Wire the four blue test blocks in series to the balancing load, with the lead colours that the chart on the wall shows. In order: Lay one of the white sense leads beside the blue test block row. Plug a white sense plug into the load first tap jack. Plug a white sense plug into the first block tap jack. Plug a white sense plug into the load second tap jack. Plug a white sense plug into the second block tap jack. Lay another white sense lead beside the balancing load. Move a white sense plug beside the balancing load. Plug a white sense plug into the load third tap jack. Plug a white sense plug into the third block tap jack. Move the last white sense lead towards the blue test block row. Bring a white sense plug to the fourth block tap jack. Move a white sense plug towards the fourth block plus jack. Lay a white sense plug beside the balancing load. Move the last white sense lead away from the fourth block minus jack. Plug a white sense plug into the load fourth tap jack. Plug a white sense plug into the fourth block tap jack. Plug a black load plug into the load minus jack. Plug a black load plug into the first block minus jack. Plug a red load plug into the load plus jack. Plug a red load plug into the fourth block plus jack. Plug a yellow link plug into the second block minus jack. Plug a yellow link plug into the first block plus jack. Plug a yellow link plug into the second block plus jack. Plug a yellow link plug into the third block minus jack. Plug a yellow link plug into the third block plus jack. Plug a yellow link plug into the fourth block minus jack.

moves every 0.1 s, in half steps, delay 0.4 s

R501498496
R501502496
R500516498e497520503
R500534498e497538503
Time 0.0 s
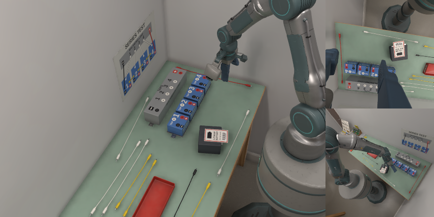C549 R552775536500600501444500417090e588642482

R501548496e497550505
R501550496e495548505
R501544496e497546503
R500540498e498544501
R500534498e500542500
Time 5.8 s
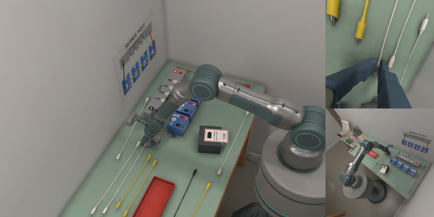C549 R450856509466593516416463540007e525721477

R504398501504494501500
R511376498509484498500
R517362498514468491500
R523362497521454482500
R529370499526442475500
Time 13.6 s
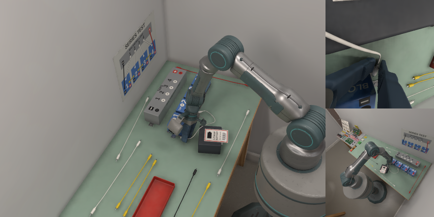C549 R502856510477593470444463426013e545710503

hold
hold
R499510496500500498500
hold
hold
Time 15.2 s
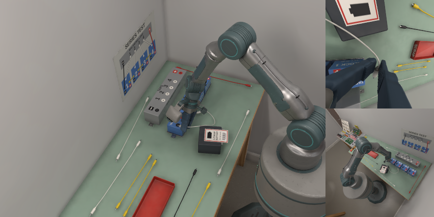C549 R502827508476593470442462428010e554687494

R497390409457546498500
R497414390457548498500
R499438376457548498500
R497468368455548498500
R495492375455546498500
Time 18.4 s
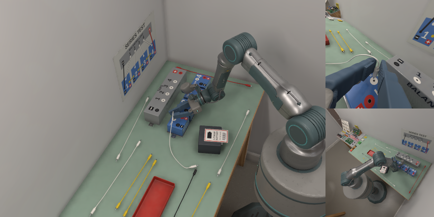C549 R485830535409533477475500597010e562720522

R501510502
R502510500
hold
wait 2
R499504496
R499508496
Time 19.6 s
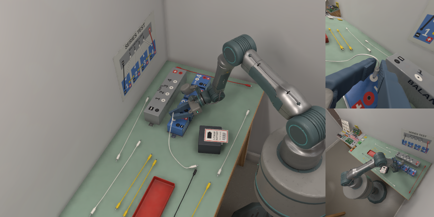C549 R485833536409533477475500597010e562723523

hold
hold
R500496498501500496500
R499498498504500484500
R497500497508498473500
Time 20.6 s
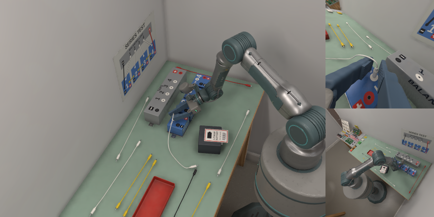C549 R485834536414545478474499597018e561718521

hold
hold
R501496496500500500482
hold
hold
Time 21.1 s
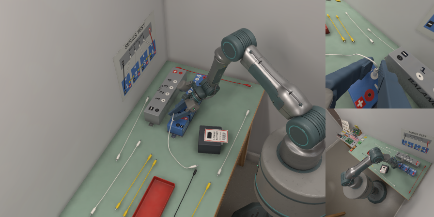C549 R485834536420557479475500597018e560711517

hold
hold
hold
hold
hold
R500468502502502500500
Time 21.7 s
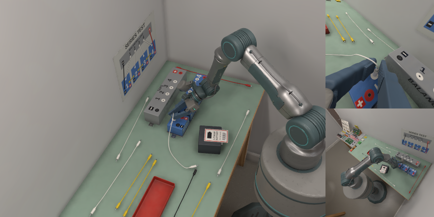C549 R485834536420557479475500597010e560711517

R495440511504508501500
R484418541504530501500
R471424569504550499500
R460446597502564499500
R455472611500566500500
R461502604498556501500
R469520585498544501500
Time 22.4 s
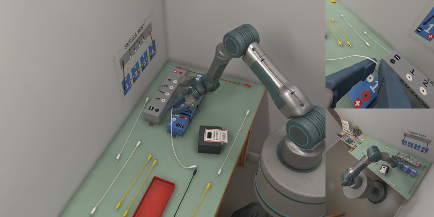C549 R484824540419557488484498599010e561703514

R481532553498526501500
R490534524
R498524508
hold
hold
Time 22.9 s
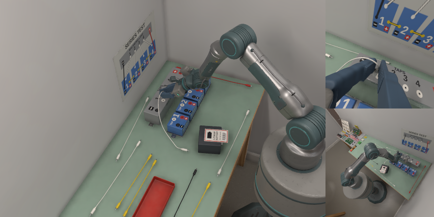C549 R474819565422557527532500595010e556702509

hold
hold
hold
R500504498
R502510500
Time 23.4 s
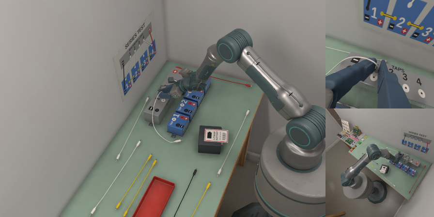C549 R472824568423557530536500593010e555707511

R502514500
R502512499
R500506498
R500500498
hold
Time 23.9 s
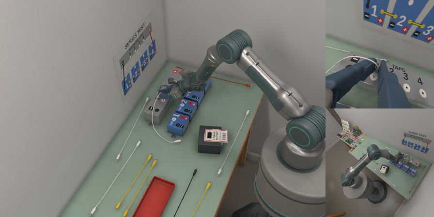C549 R472826569423557530536500593010e554708511

hold
R500512498
R500524498
R500526498
R501524496
R503528497500502498500
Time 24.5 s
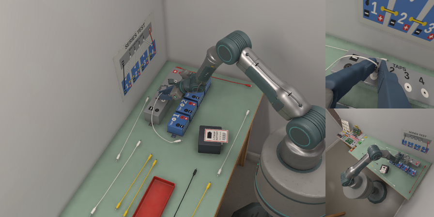C549 R472828569423557530536500593010e554710512

R503528497
R503526497
hold
hold
R503518497
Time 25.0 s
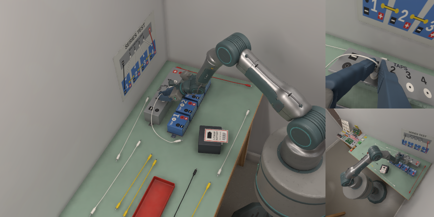C549 R472830569423556531537500593011e553713513

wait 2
R503512497
R503506497
R503500497
R503498497
R503496497
hold
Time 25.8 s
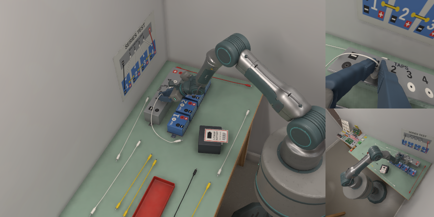C549 R472831569423556531537500593010e553714513

hold
R503502497
R503508497
R503514497
R503520497
R503524497
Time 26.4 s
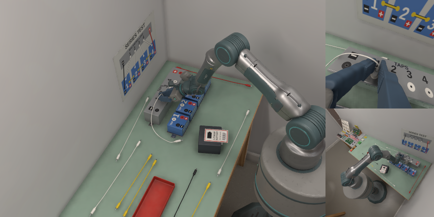C549 R472831569423556531537500593010e553713512

R503524497
hold
hold
hold
R503514497
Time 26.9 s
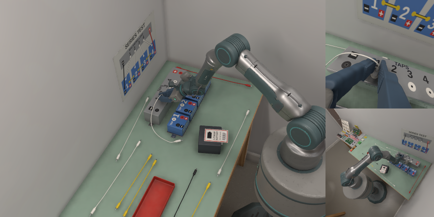C549 R472832569423556531537500593010e553714513

R503508497
R503502497
R503496497
hold
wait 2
R503496497500498500512
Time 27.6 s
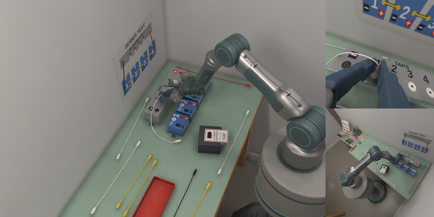C549 R472832569423556531537500593010e553714513

R503494497
hold
hold
hold
hold
hold
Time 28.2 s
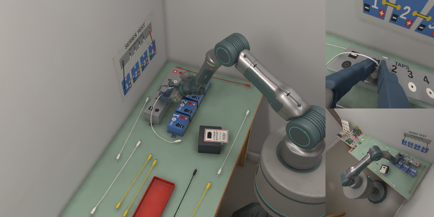C549 R472832569423556530536500593015e553714513

R500498498
R507492497
R517484496
R529474492
R538466486
R544456480502500499500
R546446472503498497500
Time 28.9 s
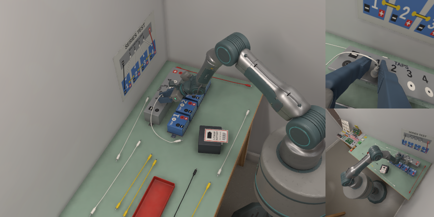C549 R473831569423557530536500593022e553713513

R531444464512484495478
R508454457527460490500
R486472456543444485500
R477486458549436485500
R474492461550434487500
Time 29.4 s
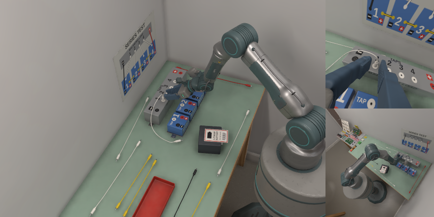C549 R483821564424557530535498594022e559701511

R480494464552434490500
R481494467553434492500
R483494467553434492500
R483494467553436494500
R483496469552436496500
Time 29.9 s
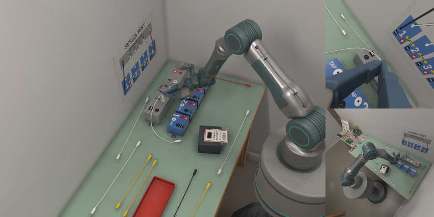C549 R479816554420558512484458589000e561696509

R483496469550434497500
R483496469550434497500
R483498467551434500500
R483498467551434500500
R485498470551432502500
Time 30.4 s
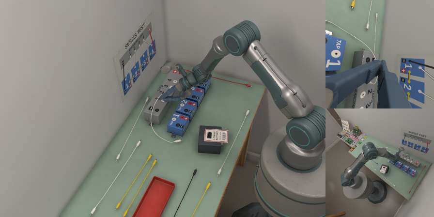C549 R475815547422562494441428537000e560697508

R486498472549432501500
R487500470549432501500
R487500470547432503500
R486502472547430503500
R486504472547430503500
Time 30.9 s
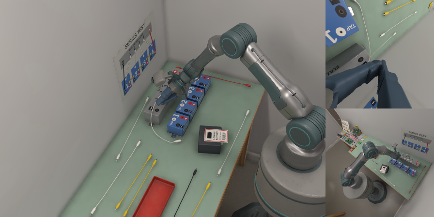C549 R470815539430569479440429464000e557698507

R486506472544430504500
R488508472542428504500
R489510477543428502500
R489510477541428501500
R489512477539428501500
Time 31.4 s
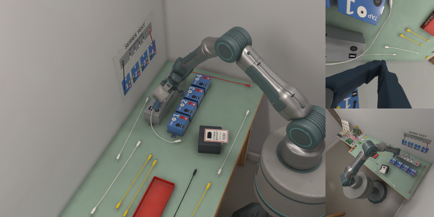C549 R466816533445578472483456412000e552700503

R491516477539426501500
R492520480537424501500
R494522482535424498500
R495522486536424496500
R497524487534424496500
